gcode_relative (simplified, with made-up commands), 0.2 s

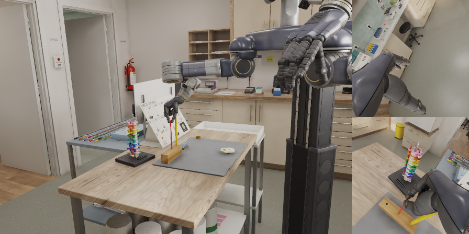R 298 -525 216, 21 31 -93, 82 -57 0, 0, tips 15 37 124, 17 53 126, 6 44 67, -10 41 60, -22 41 54. L 363 379 499, 0 0 -100, -100 0 0, 96, tips 15 12 123, 21 -106 124, 4 -106 125, -13 -107 122, -28 -104 102. Base. Camera 831 805 565, -38 -90 -23, -92 40 -4

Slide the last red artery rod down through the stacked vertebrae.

T1 G91 G1 X0.2 Y0.5 Z20.4
